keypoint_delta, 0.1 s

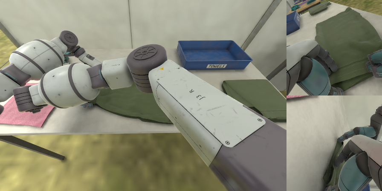R -292 516 387, 64 77 8, -5 -6 100, 36, tips 20 19 153, 21 97 155, 8 54 93. L -279 511 527, 1 98 -19, -100 3 7, 45, tips 21 -25 153, 30 -91 154, 6 -91 154. Base. Head 0 52. Camera 536, 0 78 62, 100 0 0

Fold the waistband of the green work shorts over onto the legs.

R501502501500500505500500496t502501500i500499500m500500500 L500502500495500500504500500t500500500i500501500m500499501 B500500500 E500500
